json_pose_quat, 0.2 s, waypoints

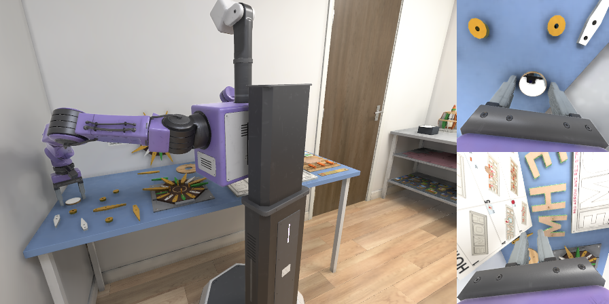R 399 -210 197, 0 0 -100, -97 26 0, 21. L 522 541 16, 0 0 -100, -8 100 0, 66. Base. Camera -526 516 455, 76 -58 -29, -62 -79 -2
{"right": {"position": [0.399, -0.210, 0.197], "rotation": [0.001, 0.609, -0.793, -0.001], "gripper": 0.021}, "left": {"position": [0.522, 0.541, 0.016], "rotation": [0.001, -0.040, 0.999, -0.001], "gripper": 0.066}, "base": [0.000, 0.000, 0.000]}

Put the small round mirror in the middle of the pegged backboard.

{"right": {"rotation": [0.002, 0.609, -0.793, -0.001]}, "left": {"position": [0.522, 0.541, 0.020], "gripper": 0.043}, "base": [0.000, 0.000, -0.001]}
